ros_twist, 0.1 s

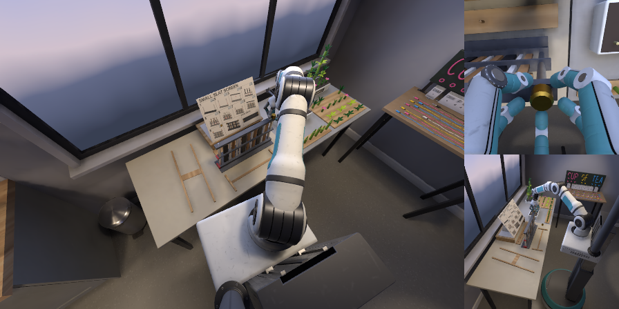R 629 -403 254, 0 0 -100, -74 -67 0, 45, tips 0 -31 146, 29 -9 146, 18 25 146, -18 25 147, -29 -10 146. Base. Camera 8 155 1015, 50 -22 -83, -41 -91 0

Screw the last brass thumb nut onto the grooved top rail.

twist: {linear: {x: -0.003, y: -0.001, z: 0.048}, angular: {x: 0.00, y: 0.00, z: 0.00}}
gripper: {position: 0.045}
thumb: {thumb_x: 0.000, thumb_y: 0.000, thumb_z: 0.000}
index: {index_x: 0.000, index_y: 0.000, index_z: 0.000}
middle: {middle_x: 0.000, middle_y: 0.000, middle_z: 0.000}
ring: {ring_x: 0.000, ring_y: 0.000, ring_z: 0.000}
little: {little_x: 0.000, little_y: 0.000, little_z: 0.000}
cmd_vel: {linear: {x: 0.000, y: 0.000}, angular: {z: 0.00}}
